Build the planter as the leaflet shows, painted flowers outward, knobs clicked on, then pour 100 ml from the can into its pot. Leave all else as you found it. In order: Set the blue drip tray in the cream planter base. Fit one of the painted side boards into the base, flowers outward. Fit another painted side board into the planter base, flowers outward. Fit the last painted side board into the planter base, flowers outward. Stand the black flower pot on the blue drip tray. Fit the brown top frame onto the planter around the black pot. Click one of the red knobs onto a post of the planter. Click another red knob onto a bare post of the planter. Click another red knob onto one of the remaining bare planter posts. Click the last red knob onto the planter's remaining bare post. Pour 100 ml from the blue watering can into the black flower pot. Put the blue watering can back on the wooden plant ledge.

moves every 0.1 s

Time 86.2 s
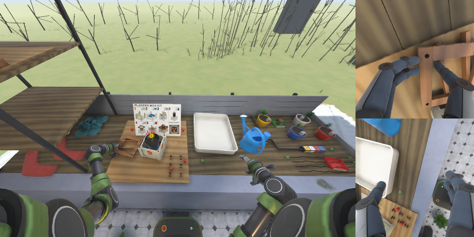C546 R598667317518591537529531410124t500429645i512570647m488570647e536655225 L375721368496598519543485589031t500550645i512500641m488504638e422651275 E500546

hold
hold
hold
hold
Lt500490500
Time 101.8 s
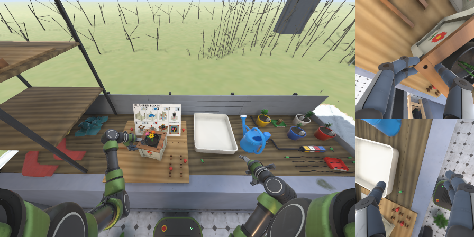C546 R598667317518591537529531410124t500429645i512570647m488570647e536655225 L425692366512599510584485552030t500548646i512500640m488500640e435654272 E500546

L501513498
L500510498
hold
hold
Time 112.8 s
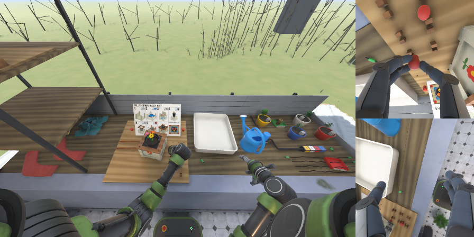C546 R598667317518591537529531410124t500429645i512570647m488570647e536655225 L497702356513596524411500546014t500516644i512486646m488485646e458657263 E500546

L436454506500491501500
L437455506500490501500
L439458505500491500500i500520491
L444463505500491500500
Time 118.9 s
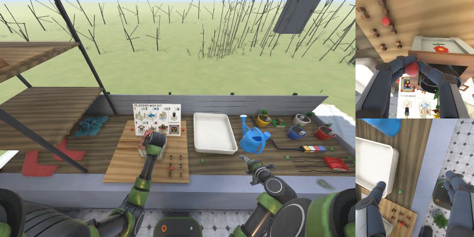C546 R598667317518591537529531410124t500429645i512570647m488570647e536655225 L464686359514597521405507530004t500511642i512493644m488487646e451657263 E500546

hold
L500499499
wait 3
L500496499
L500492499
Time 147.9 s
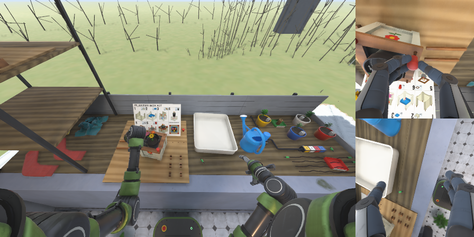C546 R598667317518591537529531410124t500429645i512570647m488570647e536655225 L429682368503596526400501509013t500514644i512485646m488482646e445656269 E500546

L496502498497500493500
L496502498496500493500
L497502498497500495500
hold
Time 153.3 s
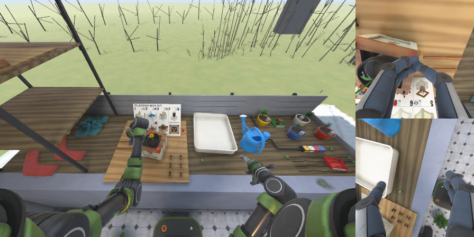C546 R598667317518591537529531410124t500429645i512570647m488570647e536655226 L428683370499600501400499508000t500505644i512499645m488499645e445650285 E500546

hold
L501506500
L501500500t500502500i500496501m500495501
L501497500t500512501i500485502m500485502
L501494500t500518501i500481501m500485501
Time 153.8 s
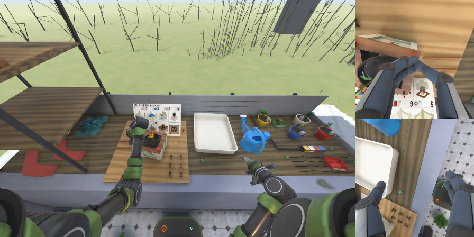C546 R598667317518591537529531410124t500429645i512570647m488570647e536655225 L429683369499600500400499508000t500511644i512497644m488495645e446650284 E500546

L502493499m500482502
L502495498t500510501i500477503m500483501
L501498497i500487502m500490501
L500502498i500495501m500495500
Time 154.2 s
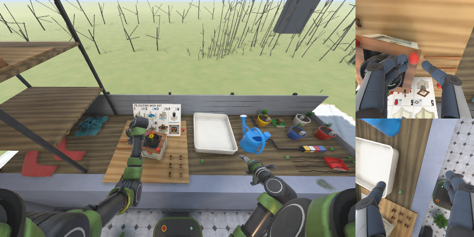C546 R598667316518591537529531410124t500429645i512570647m488570647e536655225 L429682368500600500400500508030t500524646i512475647m488477646e446650284 E500546

L500506499m500499500
L500511499i500502500
L500513499
L500512499
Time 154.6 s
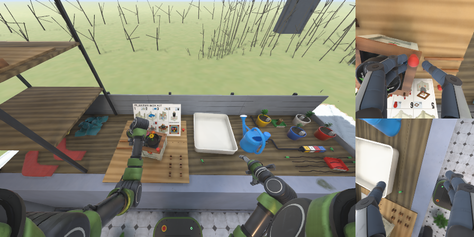C546 R598667317518591537529531409124t500429645i512570647m488570647e536655225 L429685368500600500400500508030t500524646i512477647m488477646e446651283 E500546

L500509499
L500506499
hold
hold
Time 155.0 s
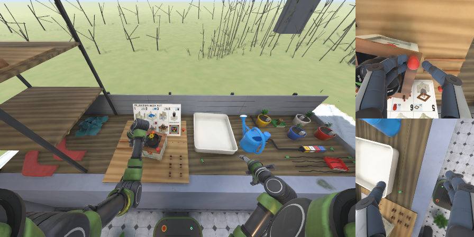C546 R598667317518591537529531410124t500429645i512570647m488570647e536655225 L429687369500600500400500508030t500524646i512477647m488477646e446651283 E500546

hold
L500500499
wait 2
Lt500495500i500505500m500504500
hold
Lt500494500i500505500m500504500
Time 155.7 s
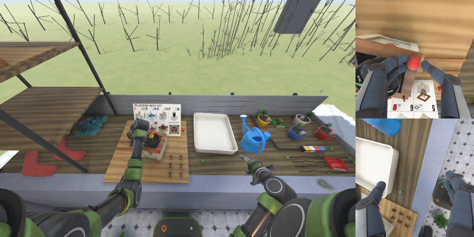C546 R598667317518591537529531410124t500429645i512570647m488570647e536655225 L429687369500600500400500508024t500521646i512480647m488479646e446651283 E500546

Lt500494500i500506500m500504500
Lt500495500i500506500m500504500
Lt500499500i500501500m500504501
Li500500499m500505500
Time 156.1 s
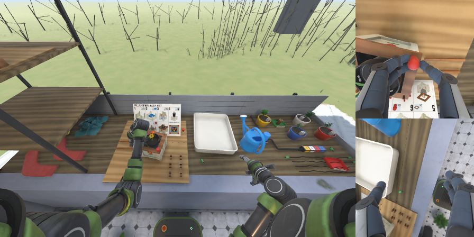C546 R598667317518591537529531410124t500429645i512570647m488570647e536655225 L429687369500600500400500508018t500518646i512481647m488483647e446651283 E500546

Lt500493498i500506498m500503499
Lt500484493i500514495m500509496
Lt500479490i500518493m500513494
Li500517494
Lt500482492
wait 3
L500497499
hold
hold
L500498499t500485494i500514495m500510496
Lt500495498i500505499m500504499
L500495499t500501500i500499500m500499500
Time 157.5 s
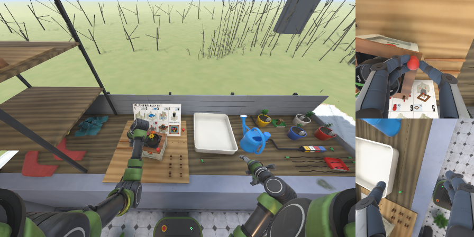C546 R598667316518591537529531410124t500429645i512570647m488570647e536655224 L429688368500600500400500508015t500515645i512482647m488484646e446651283 E500546

L500491499t500502500i500498500m500498500
L500484499t500503500i500497500m500497500
L500479499t500504500i500496500m500496500
L500477499t500508500i500494499m500493500
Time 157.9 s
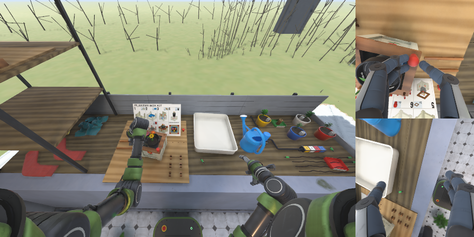C546 R598667317518591537529531410124t500429645i512570647m488570647e536655225 L429684369500600500400500508021t500519645i512479647m488481646e446650284 E500546

L500479498i500496499
L500485498m500496500
hold
hold
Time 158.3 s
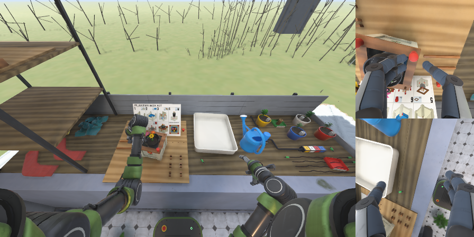C546 R598667317518591537529531410124t500429645i512570647m488570647e536655225 L429678369500600500400500508032t500525645i512475646m488476646e446650285 E500546

hold
hold
L500488499t500505500i500496500m500495500
L500478499t500509500i500492500m500491500
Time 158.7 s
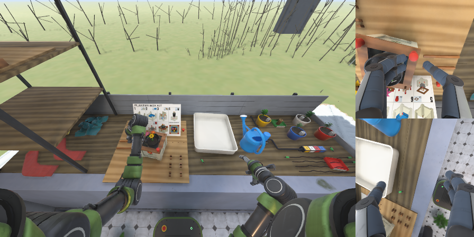C546 R598667317518591537529531410124t500429645i512570647m488570647e536655225 L429677369500600500400500508037t500527645i512474646m488474647e446650285 E500546

L500470499
L500471499
L500478499
hold
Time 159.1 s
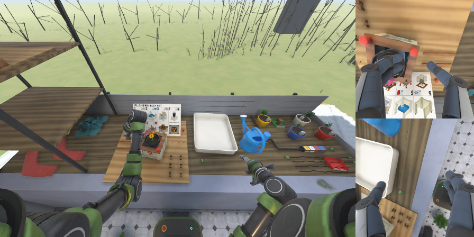C546 R598667317518591537529531410124t500429645i512570647m488570647e536655225 L429669369500600500400500508050t500534645i512468646m488467647e446648288 E500546

hold
hold
hold
hold
B500504500
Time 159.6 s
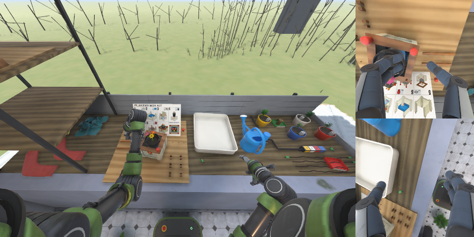C546 R598667317518591537529531410124t500429645i512570647m488570647e536655225 L429668369500600500400500508050t500534645i512467646m488467647e446648288 E500546

B500514499
B501528498
B502542498
B502553498
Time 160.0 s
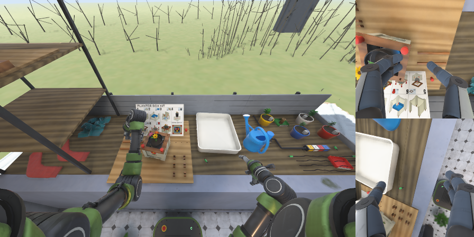C546 R596668317517591537529531410124t500429645i512570647m488570647e535655224 L427668369499600500400499508050t500534645i512467646m488467647e445648288 E500546

B502558497
B502558497
B502553497
B501543498
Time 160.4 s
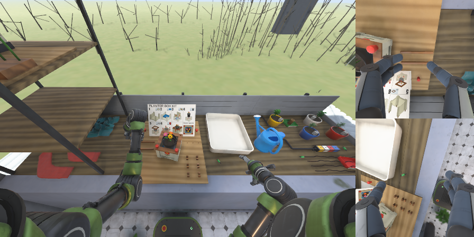C546 R599667316518591537530531409124t500429645i512570647m488570647e541655224 L430669369500600500400500508050t500534645i512467646m488467647e451648288 E500546

B501529498
B500513499
hold
hold
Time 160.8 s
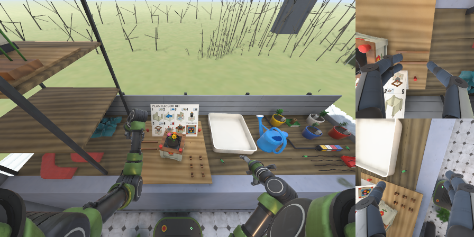C546 R600667316518591537529531409124t500429645i512570647m488570647e538655225 L431668369500600500400500508050t500534645i512467646m488467647e448648288 E500546

hold
hold
hold
hold
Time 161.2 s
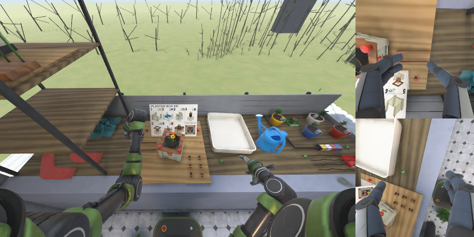C546 R598667317518591537529531410124t500429645i512570647m488570647e535655225 L429668369499600500400499508050t500534645i512467646m488467647e445648288 E500546

hold
hold
hold
Rt500503500i500498500m500498500 L502501501507495499500t500498500i500502500m500502500
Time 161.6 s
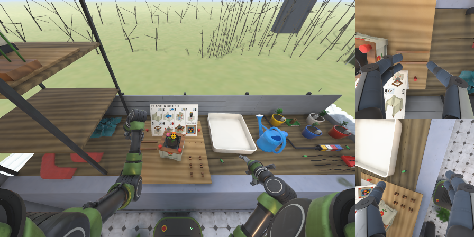C546 R598667316518591537529531410124t500429645i512570647m488570647e536655224 L429668369500600500400500508050t500534645i512467646m488467647e446648288 E500546

Rt500511500i500489500m500490500 L500505504516489497500t500495500i500505500m500505500
Rt500512500i500488500m500489500 L499511508528480494500
Rt500512500i500489500m500489500 L498515510536473490500t500495500i500505500m500505500
Rt500512500i500489500m500490500 L499518513542467486500i500502500m500502500
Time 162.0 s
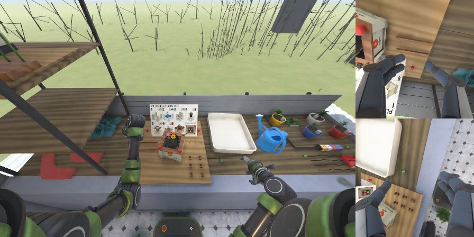C546 R598667316518591537529531409098t500442646i512557647m488558647e536655224 L429672372503596528401507488040t500529645i512472646m488472647e445651281 E500546

Rt500512500i500489500m500489500 L499520515543464482500t500490498i500507499m500507499
Rt500512500i500489500m500489500 L500521517542462479500t500497499i500502499m500503499
Rt500512500i500489500m500489500 L501521518540460476500t500491498i500507499m500507499
Rt500512500i500489500m500489500 L501521518537460473500t500504501i500498501m500499501
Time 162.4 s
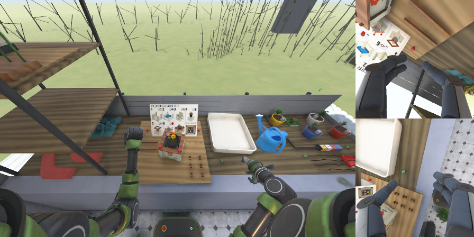C546 R598667317518591537529531410071t500456646i512545647m488545647e536655225 L429678379502573568417539461028t500522644i512477646m488477646e445656267 E500546

Rt500511500i500489500m500489500 L501521518534460471500m500498501
Rt500505500i500490500m500490500 L500520517530461470500
Rt500504500i500495500m500495500 L500520517527462469500
Rt500501500i500499500m500499500 L501519516525463469500
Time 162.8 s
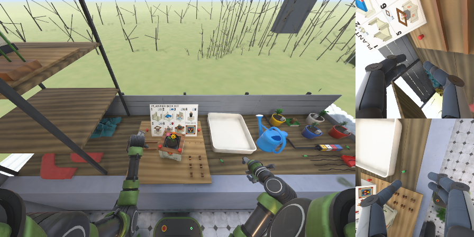C546 R598667317518591537529531410054t500464646i512535647m488535647e536655225 L429684385489549587454575452036t500527645i512474647m488474647e445658261 E500546

Rt500506499i500497499m500497499 L501518516523463468500
Rt500501500i500499500m500499500 L502516516520464468500
Rt500505499i500496499m500496499 L502515516518465467500
Rt500499500i500499500m500499500 L502514516517466467500
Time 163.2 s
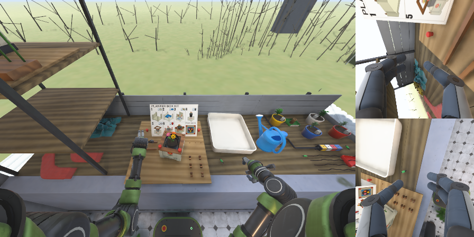C546 R598667317518591537529531410048t500468645i512533646m488533646e536655225 L429689391469537588500592462036t500527645i512474647m488474647e446658262 E500546

L501515516516466467500
L501514515515466467500
L501513516514466466500
L501513515513466465500
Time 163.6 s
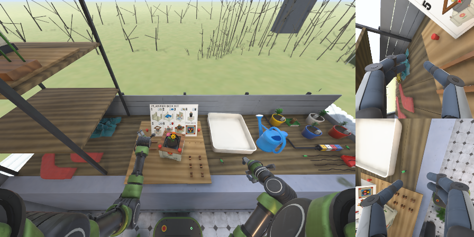C546 R598667317518591537529531410049t500466645i512533646m488533646e536655225 L429693396451537579543589485036t500527645i512474647m488474647e446656267 E500546

L501512516512466465500
L501513516511465464500
L501512516511464462500
L501512516510463461500
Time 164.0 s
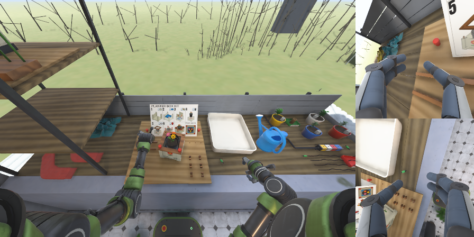C546 R598667317518591537529531410049t500466645i512533646m488533646e536655225 L429698401441550563573566517036t500527645i512474647m488474647e446654275 E500546

L500512516509462459500
L500512517509461458500
L499512517508460456500
L499512517507459455500
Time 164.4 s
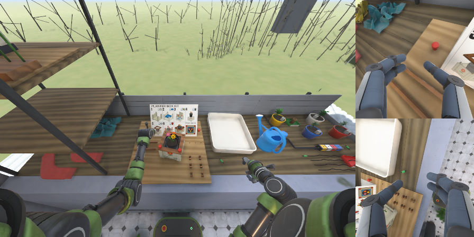C546 R598667317518591537529531410049t500466645i512533646m488533646e536655225 L429702406445571544579527555036t500527645i512474647m488474647e446650284 E500546

L498512517506458454500
L498513517505458453500
L498513517504457453500
L497512517502458454500
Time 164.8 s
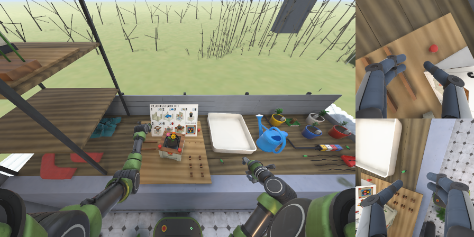C546 R598667316518591537529531410049t500466645i512533646m488533646e536655224 L429707411470591528550490586036t500527645i512474647m488474647e443645294 E500546

L497511516500460456500
L498509513499467464500
L498507509498475472500
L499504505499484483500
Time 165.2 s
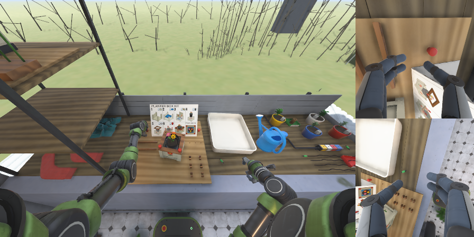C546 R598667316518591537529531410049t500466645i512533646m488533646e536655224 L429711415498598521511479597036t500527645i512474647m488474647e439638302 E500546

hold
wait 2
L501499498
hold
hold
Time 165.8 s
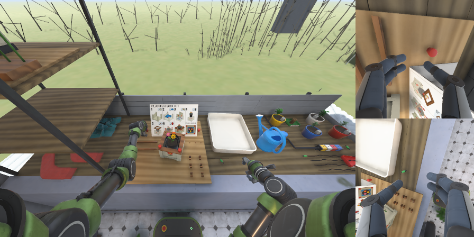C546 R598667316518591537529531410049t500466645i512533646m488533646e536655224 L429711416501598521505479598036t500527645i512474647m488474647e438637304 E500546

hold
hold
hold
R499499498
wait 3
R500500499
hold
hold
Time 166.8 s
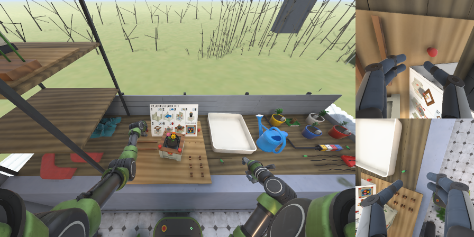C546 R598667316518591537529531410049t500466645i512533646m488533646e536655224 L429711416501598521505479598036t500527645i512474647m488474647e438637304 E500546

L500498499
R500502499
R500505499e501506501 Le500506500
R500510499e501511501 Le500512499
R500514498e502516501 Le500518497
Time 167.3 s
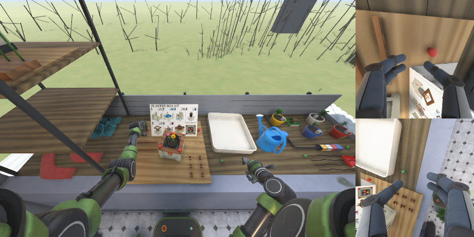C546 R598668316518591537529531410049t500466645i512533646m488533646e536655224 L429710416501598521505479598036t500527645i512474647m488474647e438637303 E500546

R500517499e502519501 Le500522497
R501520499e501522501 L500498499e500524497
R501523499e501525501 Le500527497
R501525499e501527501 Le500529498
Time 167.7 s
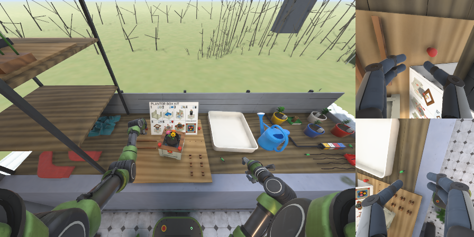C546 R598667316518591537529531410049t500466645i512533646m488533646e536655224 L429704416501598521505479598036t500527645i512474647m488474647e438639302 E500546

R500527498e501528500 Le500530498
R500528499e501529500 Le500530499
R500529499e501529500 Le500529500
R500529499e501529500 Le500528501
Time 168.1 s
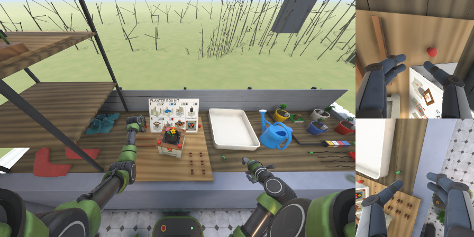C546 R598667316518591537529531410049t500466645i512533646m488533646e536655224 L429695416501598521505479598036t500527645i512474647m488474647e438640301 E500546

R500529499e501529500 Le500527502
R500528498e501529500 Le500527502
R500526498e501529501 Le500526503
R500523498e501526501 Le500523503
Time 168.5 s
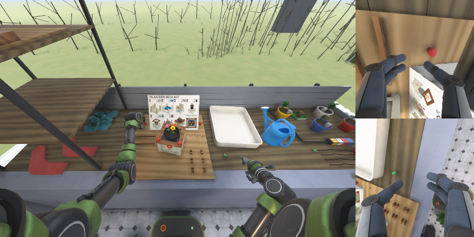C546 R598668316518591537529531410049t500466645i512533646m488533646e536656224 L429687416501598521505479598036t500527645i512474647m488474647e438641301 E500546

R500520499e502523501 L500499499e500520503
R500517499e502519501 Le500515503
R500514499e501515501 L500500499
R501510499e501510500
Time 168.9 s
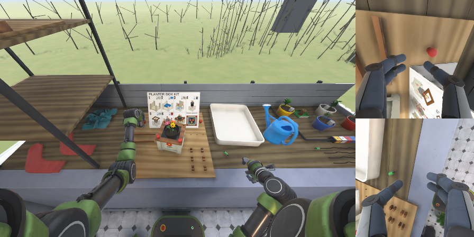C546 R598667316518591537529531409049t500466645i512533646m488533646e536655224 L429680416501598521505479598036t500527645i512474647m488474647e438639301 E500546

hold
hold
hold
hold
